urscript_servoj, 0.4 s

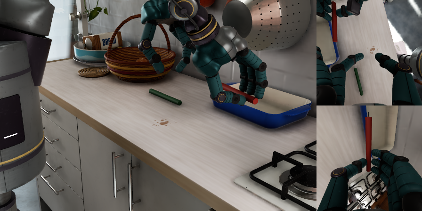R joints -53 72 3 84 12 5 -38, 458 646 131, 12 60 -79, 15 78 61, 14, tips 0 -23 231, 37 20 234, 0 20 234, -37 19 234. L joints -24 -61 -79 137 120 -49 -128, 218 553 182, 43 -19 -88, -25 -96 8, 41, tips 0 36 232, 37 -164 207, 0 -33 235, -37 -164 207. Torso joints 238. Camera 1170 -222 501, -74 57 -35, 61 79 0
servoj([-0.9322, 1.2631, 0.0607, 1.4685, 0.2038, 0.0930, -0.6613]) # right
rq_move(237) # right
set_thumb([0.000, -0.023, 0.231]) # right
set_index([0.037, 0.020, 0.234]) # right
set_middle([0.000, 0.020, 0.234]) # right
set_ring([-0.037, 0.019, 0.234]) # right
servoj([-0.4187, -1.0595, -1.3744, 2.3943, 2.0916, -0.8553, -2.2420]) # left
rq_move(203) # left
set_thumb([0.000, 0.036, 0.232]) # left
set_index([0.037, -0.164, 0.207]) # left
set_middle([0.000, -0.033, 0.235]) # left
set_ring([-0.037, -0.164, 0.207]) # left
set_torso([0.238])

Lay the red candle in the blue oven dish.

servoj([-0.9114, 1.4267, 0.1405, 1.1901, 0.1404, 0.1529, -0.7219]) # right
rq_move(255) # right
set_thumb([0.000, -0.006, 0.223]) # right
set_index([0.037, 0.011, 0.231]) # right
set_middle([0.000, 0.011, 0.231]) # right
set_ring([-0.037, 0.011, 0.231]) # right
servoj([-0.3256, -1.0933, -1.3525, 2.3775, 2.0967, -0.8926, -2.3040]) # left
set_middle([0.000, -0.032, 0.235]) # left
